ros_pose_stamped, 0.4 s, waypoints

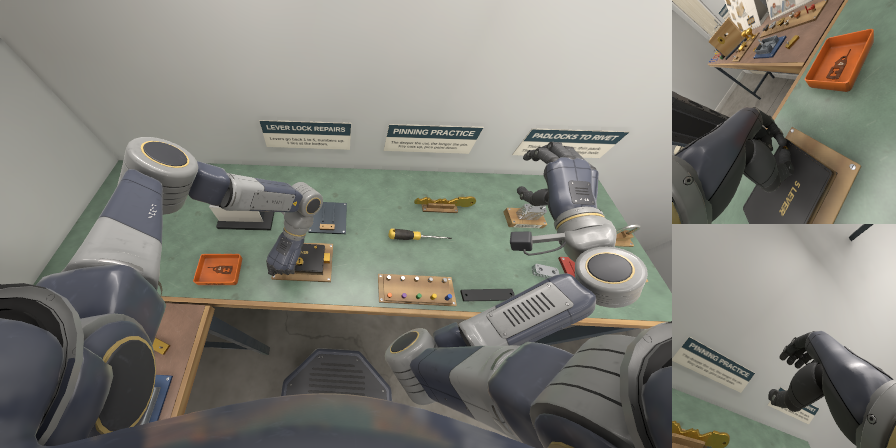R 479 -360 354, 77 -4 -64, 64 -3 77, 50, tips 15 14 124, 21 79 126, 4 79 125, -12 80 122, -28 82 109. L 388 169 33, -1 0 -100, 86 -50 -1, 0, tips 18 -35 106, 19 -56 108, 6 -45 63, -10 -43 56, -22 -42 51. Base. Head 3 58. Camera 102 2 739, 53 3 -85, 5 -100 0
right_pose: {position: {x: 0.4787, y: -0.3596, z: 0.3540}, orientation: {x: 0.658, y: 0.623, z: 0.291, w: 0.308}}
right_gripper: {position: 0.0502}
right_thumb: {thumb_x: 0.0145, thumb_y: 0.0142, thumb_z: 0.1245}
right_index: {index_x: 0.0210, index_y: 0.0793, index_z: 0.1257}
right_middle: {middle_x: 0.0041, middle_y: 0.0795, middle_z: 0.1252}
right_ring: {ring_x: -0.0124, ring_y: 0.0801, ring_z: 0.1217}
right_little: {little_x: -0.0275, little_y: 0.0818, little_z: 0.1094}
left_pose: {position: {x: 0.3877, y: 0.1690, z: 0.0332}, orientation: {x: -0.867, y: -0.498, z: 0.002, w: 0.002}}
left_gripper: {position: 0.0002}
left_thumb: {thumb_x: 0.0175, thumb_y: -0.0353, thumb_z: 0.1060}
left_index: {index_x: 0.0186, index_y: -0.0559, index_z: 0.1082}
left_middle: {middle_x: 0.0064, middle_y: -0.0451, middle_z: 0.0627}
left_ring: {ring_x: -0.0099, ring_y: -0.0432, ring_z: 0.0559}
left_little: {little_x: -0.0222, little_y: -0.0418, little_z: 0.0513}
base: {forward: 0.0000, left: 0.0000, turn_left: 0.000}
head: {pan: 0.055, tilt: 1.012}

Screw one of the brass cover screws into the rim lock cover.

right_pose: {position: {x: 0.4792, y: -0.3578, z: 0.3543}, orientation: {x: 0.658, y: 0.623, z: 0.290, w: 0.308}}
right_thumb: {thumb_x: 0.0146, thumb_y: 0.0138, thumb_z: 0.1245}
right_index: {index_x: 0.0210, index_y: 0.0795, index_z: 0.1257}
right_middle: {middle_x: 0.0040, middle_y: 0.0790, middle_z: 0.1254}
right_ring: {ring_x: -0.0124, ring_y: 0.0799, ring_z: 0.1217}
right_little: {little_x: -0.0274, little_y: 0.0822, little_z: 0.1087}
left_pose: {position: {x: 0.3901, y: 0.1681, z: 0.0321}, orientation: {x: -0.586, y: -0.810, z: 0.002, w: -0.004}}
left_gripper: {position: 0.0067}
left_thumb: {thumb_x: 0.0175, thumb_y: -0.0321, thumb_z: 0.1057}
left_index: {index_x: 0.0176, index_y: -0.0609, index_z: 0.1082}
left_middle: {middle_x: 0.0064, middle_y: -0.0452, middle_z: 0.0627}
left_ring: {ring_x: -0.0099, ring_y: -0.0433, ring_z: 0.0556}
left_little: {little_x: -0.0219, little_y: -0.0418, little_z: 0.0514}
